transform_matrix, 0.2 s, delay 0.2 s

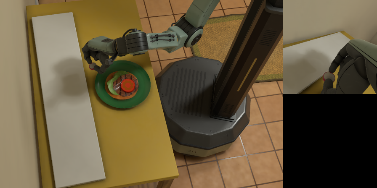R 522 368 71, 22 22 -95, 78 -62 3, 8, tips 22 34 129, 24 72 130, 8 52 84, -13 50 74. Camera 293 1211 1423, 2 -49 -87, -98 -17 8
matrix: 0.580 0.785 0.217 0.522 0.753 -0.619 0.225 0.368 0.311 0.033 -0.950 0.071; gripper: 0.008; thumb: 0.022 0.034 0.129; index: 0.024 0.072 0.130; middle: 0.008 0.052 0.084; ring: -0.013 0.050 0.074

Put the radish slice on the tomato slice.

matrix: 0.477 0.859 0.185 0.465 0.821 -0.511 0.254 0.378 0.313 0.031 -0.949 0.072; gripper: 0.007; thumb: 0.022 0.035 0.128; index: 0.024 0.069 0.130; middle: 0.008 0.052 0.085; ring: -0.013 0.049 0.075
